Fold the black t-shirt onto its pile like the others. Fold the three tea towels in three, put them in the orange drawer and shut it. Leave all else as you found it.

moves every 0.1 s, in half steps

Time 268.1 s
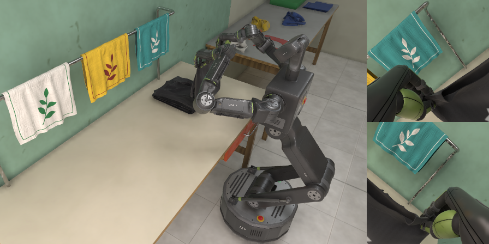C540 R564705671466593515415463538000t514539625i521553626m501551626r487547621l472549609e640711706 L534706623471593524571538441000t514463624i522449626m502451625r487453622l472451610e537707536

R520498487e508492503 L520496487 B510500500
R520496487 L519496488 B510500500
R519498488 L519498488 B510500500
R516498491 L516498491 B509500500
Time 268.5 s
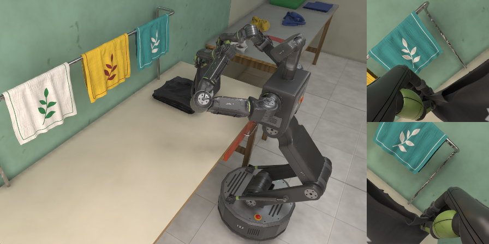C540 R564705671466593515415462538000t514539625i521553626m501551626r487547621l472549609e637710708 L534706623471593524571538441000t514463624i522449626m502451625r487453622l472451610e533707537

R513498491 L515498492 B508500500
R513498491 L515498492 B507500500
R513498491 L513498491 B506500500
R513498494 L512498492 B505500500
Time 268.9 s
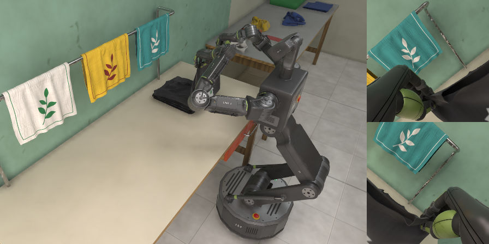C540 R564705670466593515415463538000t514539625i521553626m501551626r487547621l472549609e635709710 L534706623471593524571538441000t514463624i522449626m502451625r487453622l472451610e531706539

R512496495 L510498493 B504500500
R507496496 L509498495 B503500500
R507498496 L507498496 B503500500
hold
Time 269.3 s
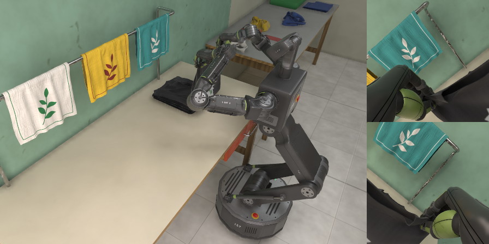C540 R564705670466593515415463538000t514539625i521553626m501551626r487547621l472549609e634709711 L534706623471593524571538441000t514463624i522449626m502451625r487453622l472451610e529706539

L503498497 B501500500
hold
hold
hold
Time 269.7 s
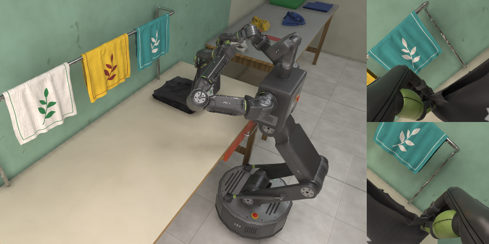C540 R564705671466593515415463538000t514539625i521553626m501551626r487547621l472549609e634709711 L534706623471593524571538441000t514463624i522449626m502451625r487453622l472451610e529706539

hold
R490500507499500496500e504494502 L488500508497500497500
R475502517496500493500e508484500 L475502517495500494500
R461506528495500488500e501488499 L462506529492500491500
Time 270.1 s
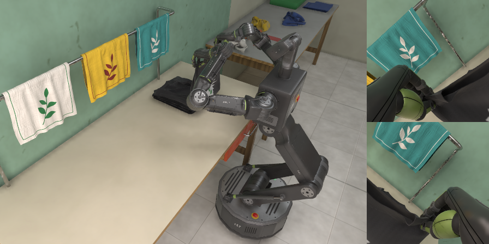C540 R560705673470594513414467539000t514539625i521553626m501551626r487547621l472549609e635707711 L531706626474594522572534440000t514463624i522449626m502451625r487453622l472451610e529706540

R452512533495500486500e487500495 L452510536489500488500
R447516534495500486500 L447516537489500488500
R446520536494500487500 L446518536491500487500
R449522533494500487500 L447520534492500488500
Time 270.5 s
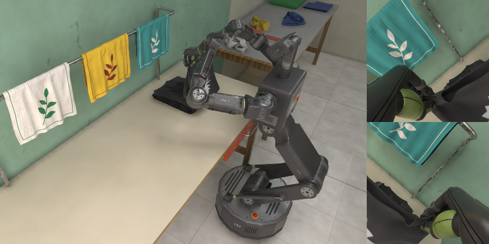C540 R548710681481598508411479540000t514539625i521553626m501551626r487547621l472549609e630708710 L519711634484598514575521437000t514463624i522449626m502451625r487453622l472451610e529707547

R450524532495502488500 L450522535492502491500
R452528530496502490500 L453528532493500493500
R453534529495500491500 L453534529493500493500
R458538528496500493500 L455538528493500493500
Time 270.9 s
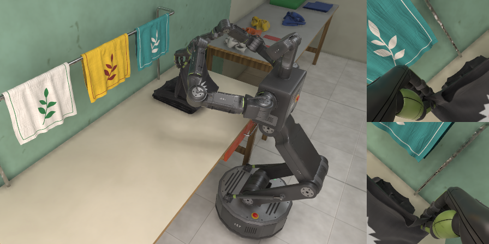C540 R537717688489599504409488541000t514540625i521553626m501551626r487547621l472549609e625710707 L508718641491599507576512436000t514463624i522449626m502451625r487453622l472451610e529710553

R458542525496500493500 L456542526495500494500
R461544525496500493500 L461542525495500494500
R462546524499500493500 L462544524496500496500
R462546524499500496500 L465546524496500496500
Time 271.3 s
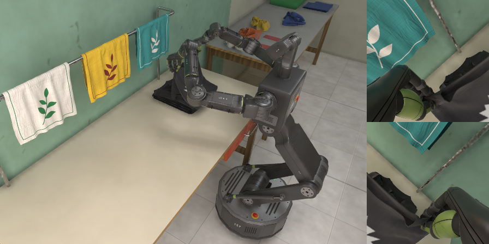C540 R528728694495600502409495541000t514540625i521553626m501551626r487547621l472549609e620714704 L499728647496600503576505435000t514463624i522449626m502451625r487453622l472451610e529713559

R464546522497500497500 L464546522497500497500
R464548522499500496500 L462548524497500497500e506514524
R464546522500500497500e478510482 L464548522e504512526
R465548521499500499500 L464546522499498499500
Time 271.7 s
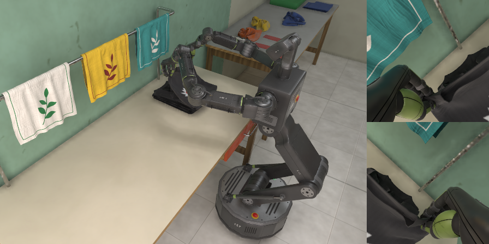C540 R520738699499600501409498541000t514540625i521553626m501551626r487547621l472549609e615717700 L490739652499600501576502435000t514463624i522449626m502451625r487453622l472451610e530717565

R466548523499500499500 L466546523
R466552523 L465552521499500499500
R467550520 L467552520
R468552518500502500500 L469552520
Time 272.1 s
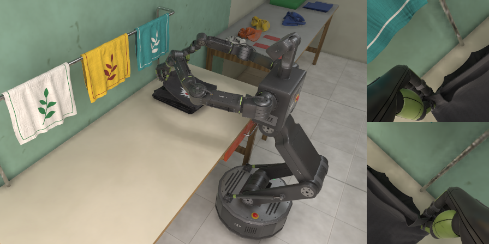C540 R512750704500600500409500541000t514540625i521553626m501551626r487547621l472549609e610721696 L482751657500600500576500436000t514463624i522449626m502451625r487453622l472451610e532720572

R471552518 L469552520
R472554517501500501500 L471554518
R474554516 L474554516501500501500
R481544512 L481544512503500503500
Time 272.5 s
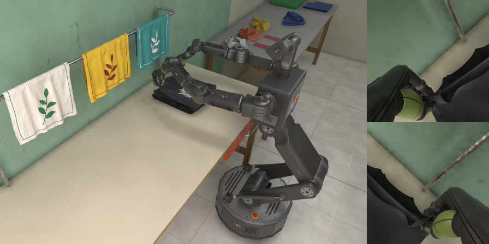C540 R505763708500600500409500541000t514540625i521553626m501551626r487547621l472549609e604725689 L476763661500600500576500435000t514463624i522449626m502451625r487453622l472451610e536724580

R490530507501500504500 L488530508
R497512503 L496514501
hold
hold
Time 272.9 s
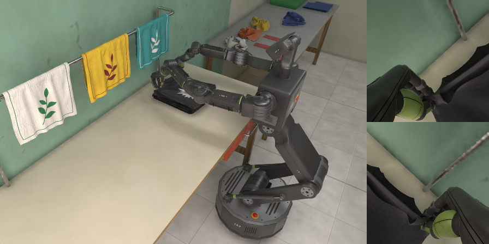C540 R504766709498600500409498541000t514540625i521553626m501551626r487547621l472549609e603726688 L475767662499600501576501435000t514463624i522449626m502451625r487453622l472451610e537726583

R503498497 L503496497
hold
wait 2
L504494499
hold
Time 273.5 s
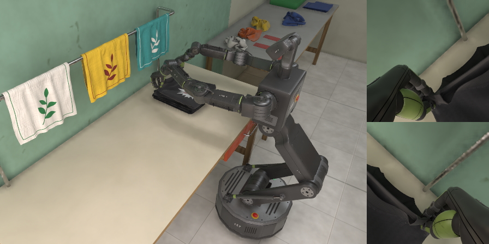C540 R504766709498600501409498541000t514540625i521553626m501551626r487547621l472549609e603727688 L475766662499600501576502435000t514463624i522449626m502451625r487453622l472451610e537725583

hold
L503498497
hold
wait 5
R500500500 L501500499
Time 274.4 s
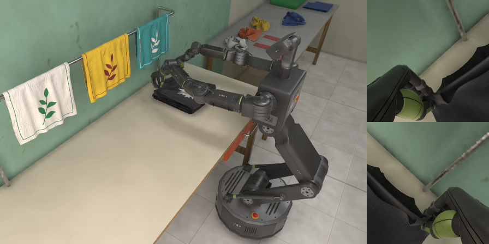C540 R504766709498600501409498541000t514540625i521553626m501551626r487547621l472549609e603727688 L475766662499600501576502435000t514463624i522449626m502451625r487453622l472451610e537725583

R499504501500500497500 L500506500
R496510501 L501510501499500499500
R496512501 L500514500
R497514500500500500500 L499514501
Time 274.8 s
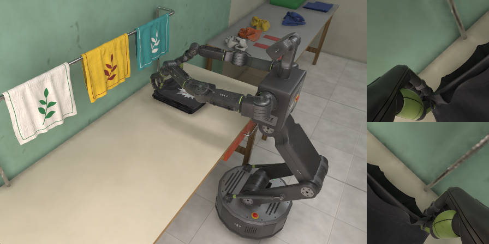C540 R502769710499600500409499541000t514540625i521553626m501551626r487547621l472549609e600726684 L474769663500600500576500436000t514463624i522449626m502451625r487453622l472451610e538726585

R500516500 L500516500
R500516500500500500500 L503516500500500500500
R501516501 L500516497
R501512499 L501512499
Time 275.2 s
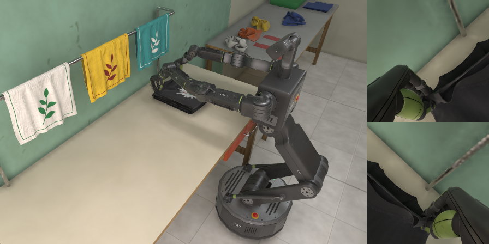C540 R501773710500600500409500541000t514540625i521553626m501551626r487547621l472549609e598726681 L473773663500600500576500436000t514463624i522449626m502451625r487453622l472451610e540726588

R503510497 L503508497
L503504497
R506500497
hold
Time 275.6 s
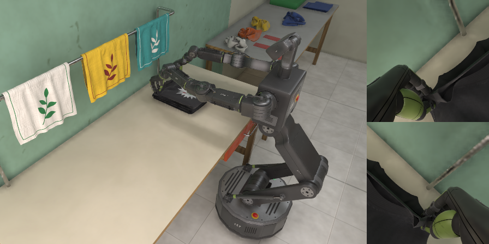C540 R501774710500600500409500541000t514540625i521553626m501551626r487547621l472549609e598727680 L473774663500600500576500436000t514463624i522449626m502451625r487453622l472451610e541727589

hold
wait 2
R506498497 L504500496
L506500495
hold
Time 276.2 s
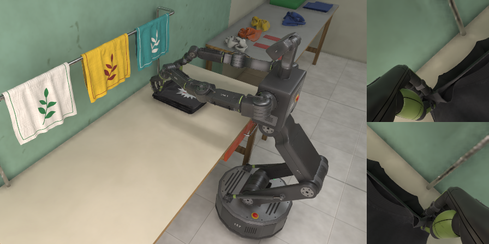C540 R502774710500600500409500541000t514540625i521553626m501551626r487547621l472549609e598727681 L473774663500600500576500435000t514463624i522449626m502451625r487453622l472451610e540727588

R506498497
hold
hold
R503496497 L504496499501500501500
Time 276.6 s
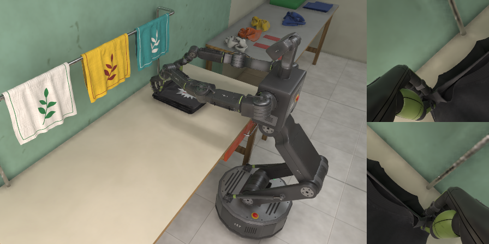C540 R502774710500600500409500541000t514540625i521553626m501551626r487547621l472549609e598727681 L473775663500600500576500436000t514463624i522449626m502451625r487453622l472451610e540727587

R503494497503500503500t505532484i498482492m503493495r500505501l499504501 L501494499503500503500t504471486i497517492m503505496r500495501l499496500
R503492497503500506500t503508495i500502499m501506498r500511501l498515501 L500494497503500503500t502493496i499499498m502491499r499483502l498487501
R503494500501500504500t501485500i499516500m502513499r499520501l499522501 L501492499503500503500t500513500i500482500m501480501r498477500l500477500
R501492501501500504500t500479500i496518500m501516500r500520500 L500492500504500504500t500518501i498480500m501484500r500483499l501478500
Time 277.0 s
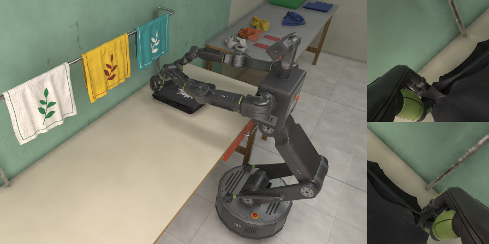C540 R501773711497600501409497541002t515541623i523557626m503558625r487557622l470562610e600728683 L473774663498600502576503436004t515462623i522444626m504442625r486439623l470439610e539728586

R499492499501500504500t500476500i497519498m502516500l501509499 L500492500504500504500t500521501i498480499m501484500r502492498l502487499
R500492500501500504500t500489500i499509499m501510500r501508499l502506499 L501492499503500503500t500510501i499492500m500493500r502494499l501494499
R501492499503500506500t500498500i499503500m500504500 L501492499503500503500t500502500
R503494500 L501492499504500504500
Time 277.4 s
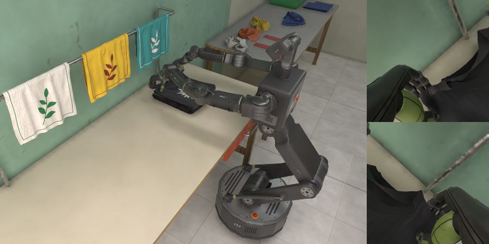C540 R500772711494600503409493541039t515520624i521574625m504573625r487572622l472574610e601729685 L472773664495600504576506436039t515480624i521426626m504427625r488428621l472425609e538729584

R503494500501500504500 L501494499i500501500
L503496497501500501500
hold
L503498497
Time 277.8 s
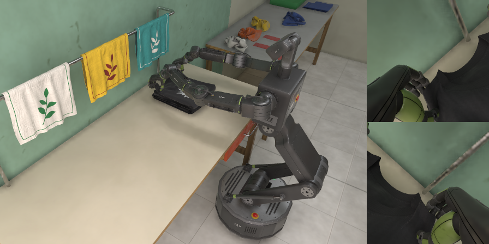C540 R500771711492600503409491541037t515521624i521573626m504573625r488573622l473575610e602730686 L472772664494600506576508436037t515479624i521427626m504427625r488427621l472425609e537729583

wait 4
R503496497
hold
L503496497
hold
hold
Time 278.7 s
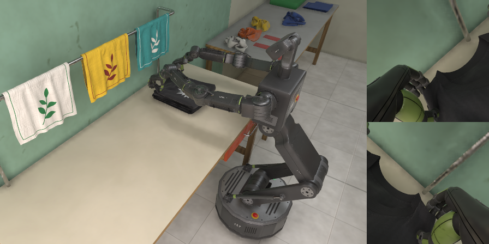C540 R500771711492600503409491541037t515521624i521573626m504573625r488573622l473575610e602729686 L472772664494600506576508436037t515479624i521427626m504427625r488427621l472425609e538729583

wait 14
R501496499501500501500t500499500r500501500l500501500 L501496499501500501500t500501500i500499500m500499500r500499500l500499500
R500494503504500504500t500492500i500508500m500508500r500508500l500508500 L497494500503500506500t500508500i500492500m500492500r500492500l500493500
R497490508505500509500 L492490500507500510500
R495478510506500516500 L492478500511500512500l500494500e490500480
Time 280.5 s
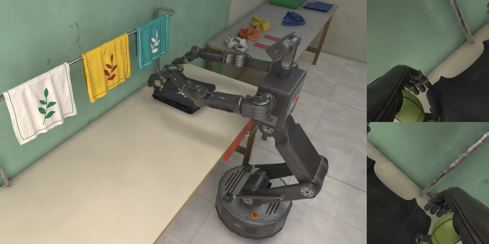C540 R499770713487599506410486540050t515515624i521579626m504579625r488580622l472582610e602730686 L470771665489599509576514436050t515485624i521420626m504420625r488420621l472419609e537730582

R497464506508500520500e521498529 L494466500513500515500
R506458497509500519500e527496535 L504456496513500515500
R515454492508500517500e532502535 L513454491512500513500
R525460486505500514500 L522458485509500513500
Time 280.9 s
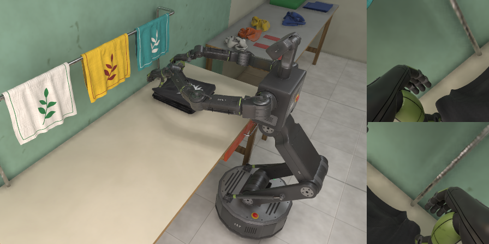C540 R499761712474596512413471539052t515513624i521580626m504581625r488581622l473582610e609730694 L470762664478596518573529438052t515487624i521419626m504419625r488419621l472417609e533730572

R528462483505500512500 L529462482508500512500
R529462482506500513500 L531464480509500510500
R531464480505500514500 L529464479511500512500
R533466480505500514500 L531466480511500512500
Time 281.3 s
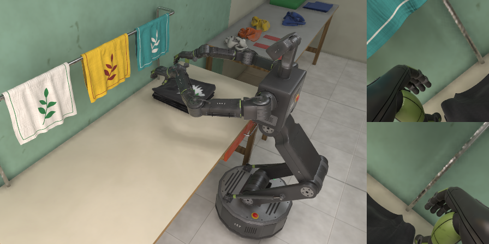C540 R505753709464592516416460538052t515513624i521580626m504581625r488581622l473582610e618732702 L476754660469592525570540441053t515487624i521419626m504419625r488419621l472417609e530731561

R532466479506500516500 L532466479511500512500
R532466479508500515500 L531466477511500512500
R531468477508500515500 L529468476511500512500
R531470477506500516500 L531472475511500512500
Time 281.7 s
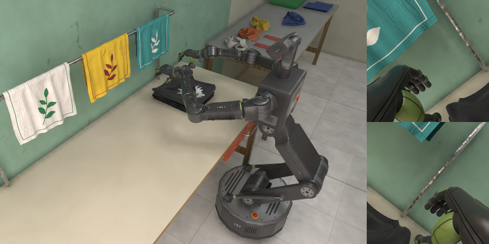C540 R512746704453586521422449535052t515513624i521580626m504581625r488581622l473582610e625734706 L482747656461586533566551445053t515487624i521419626m504419625r488419621l472417609e529734552

R532472476506500516500 L532472476511500515500
R532474473506500516500 L534472475511500515500e500506465
R531476475506500516500 L532476473511500512500
R526480479505500512500e518504508 L526480479509500510500
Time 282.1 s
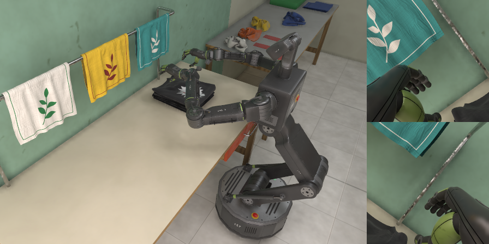C540 R518741699443578525429438532052t515513624i521580626m504581625r488581622l473582610e631738709 L489741651453579540560562450053t515487624i521419626m504419625r488419621l472417609e530736544

R521484484504500507500 L519486485507500507500
L512492492
R503498497501500501500
hold
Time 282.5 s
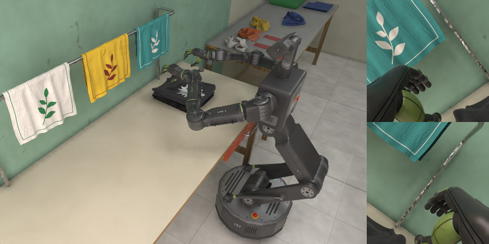C540 R520739698441576527430436532052t515513624i521580626m504581625r488581622l473582610e633738709 L490740649451577541559564451053t515487624i521419626m504419625r488419621l472417609e530737542

hold
L501498499
hold
L500498500
R500498500 L500500500
L500500500
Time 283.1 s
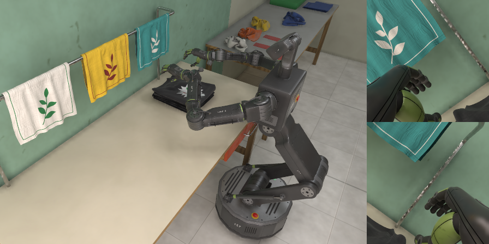C540 R519740698441576527430436532052t515513624i521580626m504581625r488581622l473582610e633738709 L490740649451577541559564451053t515487624i521419626m504419625r488419621l472417609e530737542

hold
hold
hold
B500504500
B500515500
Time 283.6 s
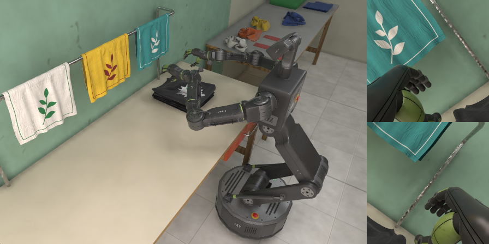C540 R519740698441576526430436532052t515513624i521580626m504581625r488581622l473582610e633738709 L490740649451577541559564451053t515487624i521419626m504419625r488419621l472417609e530737541

B501529500
B501541500
B501550500
B501552500
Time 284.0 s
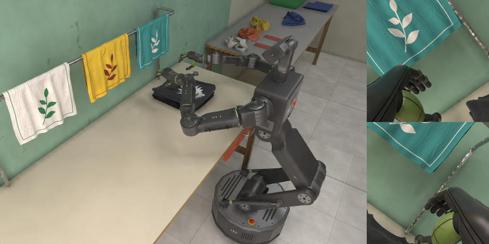C540 R510740683441576526430436531052t515513624i521580626m504581625r488581622l473582610e623738695 L481741635451577541559564451053t515487624i521419626m504419625r488419621l472417609e521737527

R503498500500500500500 B501547500
B500536500
B500523499
B500509499
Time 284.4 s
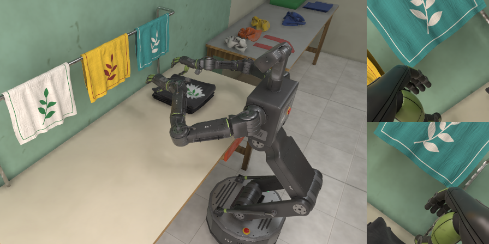C540 R501739668442577527430436531052t515513624i521580626m504581625r488581622l473582610e615738681 L471741620451577542559564451053t515487624i521419626m504419625r488419621l472417609e511737514

hold
hold
hold
L498498491
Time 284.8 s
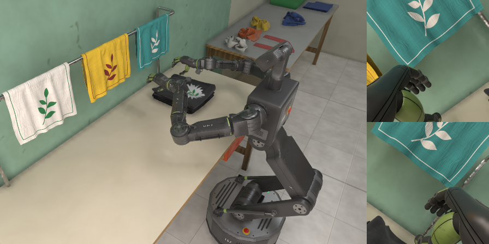C540 R502740670441577526430436532052t515513624i521580626m504581625r488581622l473582610e615738681 L472740622451577541559564451053t515487624i521419626m504419625r488419621l472417609e511737514

hold
hold
hold
Rt500499500i500501500m500501500r500501500l500501500 L503496500501500501500t500501500i500499500r500499500l500499500
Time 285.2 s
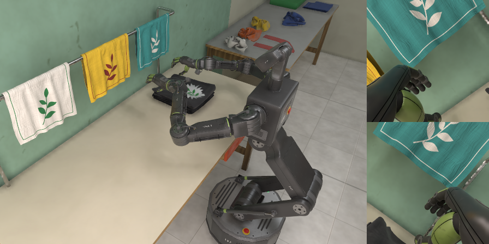C540 R501740669441577527430436531052t515513624i521580626m504581625r488581622l473582610e615738681 L472740621451577541559564451053t515487624i521419626m504419625r488419621l472417609e511737513

R503492500504500507500t500493500i500507500m500507500r500507500l500507499 L501492499505500506500t500507500i500493500m500493500r500493500l500493500
R504486502506502516500 L500488497509498513500
R504482502510502523500 L500482497515498519500
R504478504513502529500l500502500 L500476497520498525500
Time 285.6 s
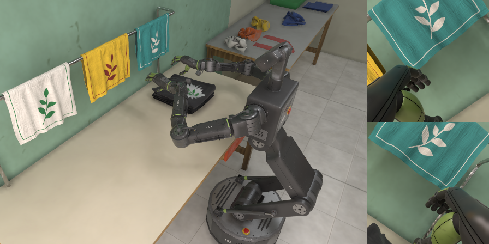C540 R501737670434569531438427529065t515507624i521587626m504587625r487587622l472589609e616741681 L471738621444569546553572456065t515493624i521413626m504413625r488413621l472410609e512740512

R504476504516502532500 L499476499523498528500
R504476504516502532500 L499478499523498528500
R503478503514502533500e506534489 L497478500523498528500e513534502
R501480504514502533500 L496478498523498528500
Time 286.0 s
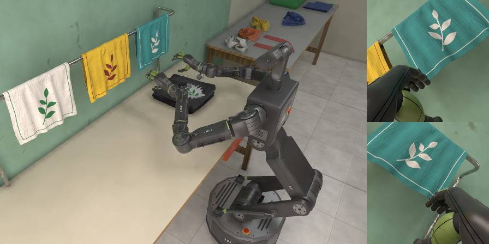C540 R501731671420547538458412521066t515506624i521587626m504587625r487587622l472590609e619749679 L470732621431547555537588471066t515493624i521413626m504412625r488412621l472411609e515748512

R498480504516502532500 L497478500523498528500
R498480504516502532500 L496480501523498528500
R500480506517502533500 L496482501521498529500
R500482506517500533500 L496482501521500529500
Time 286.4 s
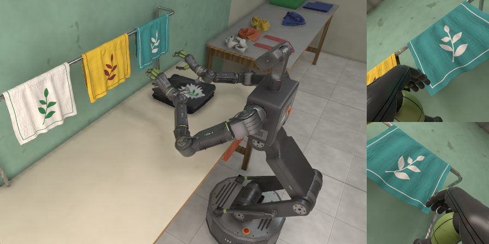C540 R500727673412522543481402510066t515506624i521587626m504587625r487587622l472590609e618757674 L468727622423522560517598487066t515493624i521413626m504412625r488412621l472411609e519757515

R497482506517500533500e487520482 L494482503521500529500e510520523
R495482507516500532500 L494482505523500528500e506510527
R494482505516500532500 L494482505523500528500
R494484505517500533500 L494484505523500528500
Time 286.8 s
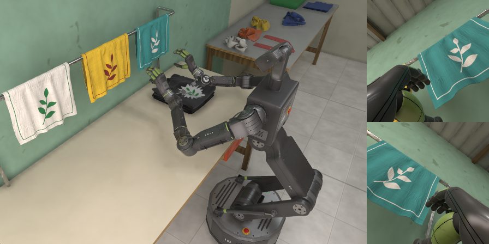C540 R499723675410495544505400498066t515506624i521587626m504587625r487587622l472590609e615760671 L466723623421495561496600503066t515493624i521413626m504412625r488412621l472411609e521760520

R493484504517500533500 L493484504521500529500
R493484504516500532500 L493484504521500529500
R493488504513500526500 L496488504519500523500
R497490503509500519500 L498490504513500515500
